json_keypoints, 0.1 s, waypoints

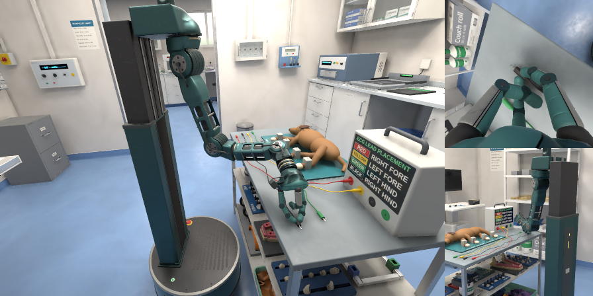R 454 -313 22, 10 -53 -84, -15 83 -54, 19, tips 0 29 106, 10 6 155, -10 6 155. Base. Camera 266 -830 518, -8 91 -42, 100 6 -5
{"arm": {"points": [441.8, -249.4, 123.4, 456.9, -329.1, 32.9, 450.9, -297.2, 12.0], "thumb": [0.0, 29.4, 105.7], "index": [10.3, 5.9, 154.5], "middle": [-9.9, 5.7, 154.7]}, "base": [0.0, 0.0, 0.000]}

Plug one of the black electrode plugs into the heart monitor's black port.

{"arm": {"points": [441.7, -248.9, 129.0, 456.8, -327.9, 38.2, 451.0, -298.4, 18.6], "thumb": [0.0, 29.4, 106.7], "index": [-8.5, -4.9, 142.7], "middle": [8.5, -4.9, 143.8]}, "base": [0.8, 0.0, 0.000]}
